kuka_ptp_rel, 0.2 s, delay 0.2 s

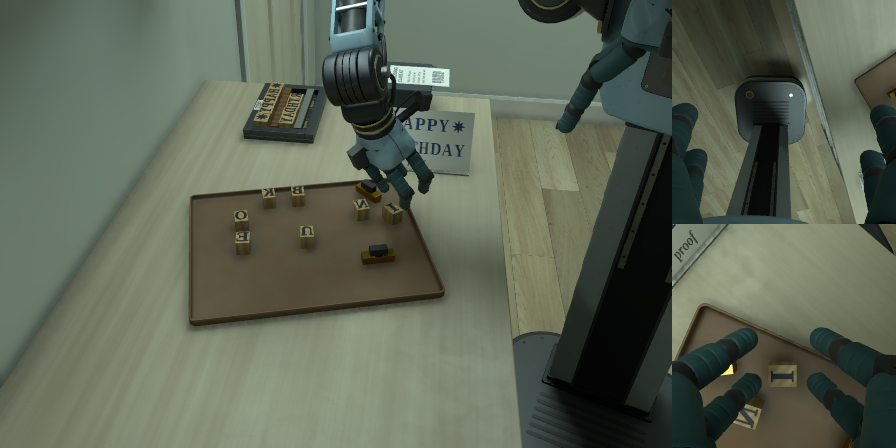R joints 16 112 -42 126 -66 75 135, 235 -375 63, -37 20 -91, 48 88 0, 34, tips 19 -25 131, 19 25 131, -19 25 131, -19 -25 131. L joints 125 -1 -93 71 -56 98 -16, 404 -80 327, 0 0 -100, 0 -100 0, 112, tips 19 66 131, 19 -66 131, -19 -66 131, -19 66 131. Torso joints 648. Base. Camera 1010 -82 629, -70 -37 -61, -47 88 1

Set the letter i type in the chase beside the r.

R: PTP_REL {A1 -0.81, A2 -0.69, A3 -0.81, A4 -0.34, A5 -1.13, A6 -1.12, A7 -0.12}
R: GRIP(34.0)
L: PTP_REL {A1 -0.01, A2 -0.04, A3 -0.01, A4 -0.06, A5 0.00, A6 0.01, A7 -0.02}
